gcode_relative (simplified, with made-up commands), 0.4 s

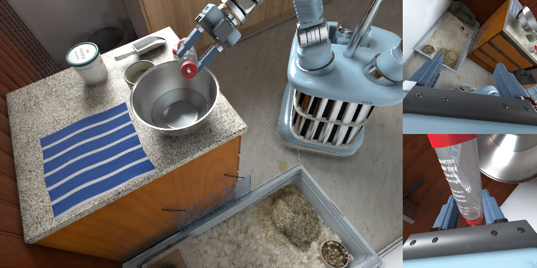R 618 -515 984, 66 -56 -49, 0 66 -75, 44. L 357 277 956, 57 -61 -56, -47 -79 39, 94. Camera 1038 -316 1402, -47 -23 -85, -29 95 -10

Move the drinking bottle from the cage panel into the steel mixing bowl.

T1 G91 G1 X28.7 Y-52.8 Z-3.6 A13.1 B-9.9 C-5.7 S35.0
T2 G91 G1 X0.2 Y-0.3 Z0.0
